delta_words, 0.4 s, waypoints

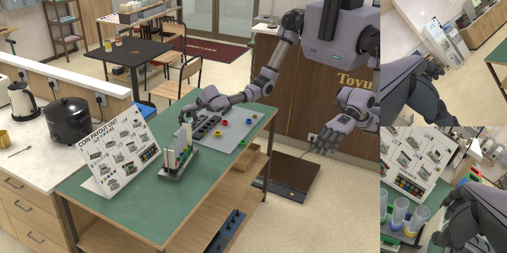R -35 930 1487, -9 99 -8, -87 -4 50, 40, tips 15 18 124, 24 81 126, 5 66 123, -12 43 56, -28 40 51. L 480 749 1023, -29 94 -18, 73 33 60, 96, tips 15 12 123, 26 -105 124, 5 -106 125, -16 -106 122, -40 -102 103. Base. Camera 1116, -1 53 84, 100 3 0

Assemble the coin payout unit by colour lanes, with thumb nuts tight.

R down 2 close 15t503515498i499485498m500500500r500500500l500500500 B500500500
